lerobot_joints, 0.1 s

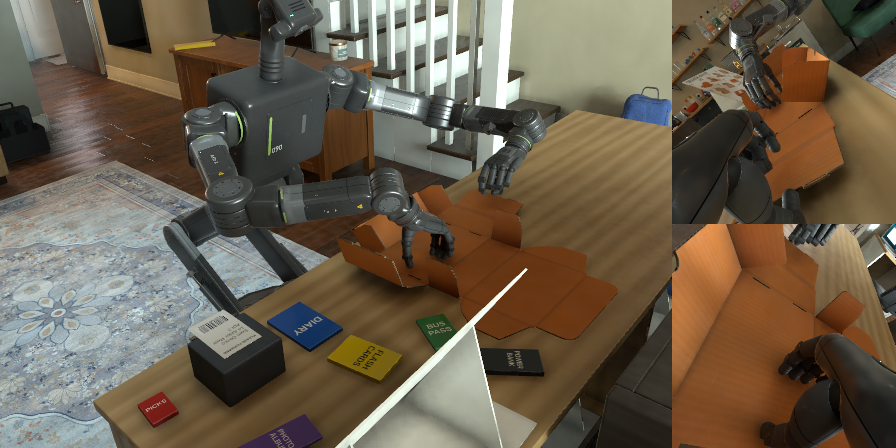R joints 93 30 -78 77 100 -63 -37, 601 -61 17, 1 0 -100, 21 98 0, 56, tips 15 11 124, 21 81 125, 4 83 125, -12 86 122, -28 87 109. L joints 72 49 -48 68 125 -83 -78, 569 254 28, 2 -41 -91, -4 91 -41, 28, tips 16 -17 107, 16 -75 107, 6 -44 74, -10 -40 66, -21 -39 60. Torso joints 141. Base. Camera 1282 -980 728, -63 61 -48, 72 69 -6
{"right_j1.pos": 93.0, "right_j2.pos": 29.7, "right_j3.pos": -78.0, "right_j4.pos": 76.5, "right_j5.pos": 100.5, "right_j6.pos": -63.4, "right_j7.pos": -36.9, "right_grip.pos": 59, "right_thumb_x.pos": 14.6, "right_thumb_y.pos": 10.7, "right_thumb_z.pos": 124.3, "right_index_x.pos": 20.8, "right_index_y.pos": 80.5, "right_index_z.pos": 124.8, "right_middle_x.pos": 3.9, "right_middle_y.pos": 83.3, "right_middle_z.pos": 124.7, "right_ring_x.pos": -12.5, "right_ring_y.pos": 85.8, "right_ring_z.pos": 121.9, "right_little_x.pos": -27.5, "right_little_y.pos": 86.9, "right_little_z.pos": 108.9, "left_j1.pos": 71.9, "left_j2.pos": 49.2, "left_j3.pos": -48.3, "left_j4.pos": 67.9, "left_j5.pos": 124.6, "left_j6.pos": -82.7, "left_j7.pos": -77.8, "left_grip.pos": 29, "left_thumb_x.pos": 16.1, "left_thumb_y.pos": -16.9, "left_thumb_z.pos": 106.9, "left_index_x.pos": 16.4, "left_index_y.pos": -75.4, "left_index_z.pos": 107.4, "left_middle_x.pos": 6.2, "left_middle_y.pos": -43.7, "left_middle_z.pos": 74.3, "left_ring_x.pos": -9.8, "left_ring_y.pos": -40.2, "left_ring_z.pos": 66.1, "left_little_x.pos": -21.2, "left_little_y.pos": -39.3, "left_little_z.pos": 59.6, "t1.pos": 140.7, "forward.pos": 0.0, "left.pos": 0.0, "turn_left.pos": 0.0}

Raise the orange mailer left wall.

{"right_j1.pos": 92.0, "right_j2.pos": 29.9, "right_j3.pos": -78.2, "right_j4.pos": 76.5, "right_j5.pos": 100.3, "right_j6.pos": -62.7, "right_j7.pos": -37.5, "right_grip.pos": 62, "right_thumb_x.pos": 15.3, "right_thumb_y.pos": 10.4, "right_thumb_z.pos": 124.3, "right_index_x.pos": 21.0, "right_index_y.pos": 83.9, "right_index_z.pos": 125.6, "right_middle_x.pos": 3.9, "right_middle_y.pos": 84.0, "right_middle_z.pos": 125.0, "right_ring_x.pos": -12.5, "right_ring_y.pos": 85.6, "right_ring_z.pos": 121.8, "right_little_x.pos": -27.4, "right_little_y.pos": 87.0, "right_little_z.pos": 108.9, "left_j1.pos": 71.7, "left_j2.pos": 48.4, "left_j3.pos": -46.9, "left_j4.pos": 67.4, "left_j5.pos": 126.9, "left_j6.pos": -83.3, "left_j7.pos": -77.9, "left_grip.pos": 24, "left_thumb_x.pos": 15.3, "left_thumb_y.pos": -21.7, "left_thumb_z.pos": 105.2, "left_index_x.pos": 16.3, "left_index_y.pos": -75.5, "left_index_z.pos": 107.5, "left_middle_x.pos": 6.2, "left_middle_y.pos": -43.8, "left_middle_z.pos": 74.3, "left_ring_x.pos": -9.8, "left_ring_y.pos": -40.2, "left_ring_z.pos": 66.7, "left_little_x.pos": -21.0, "left_little_y.pos": -39.3, "left_little_z.pos": 60.3, "t1.pos": 140.0, "forward.pos": -0.1, "left.pos": 0.0, "turn_left.pos": 0.0}
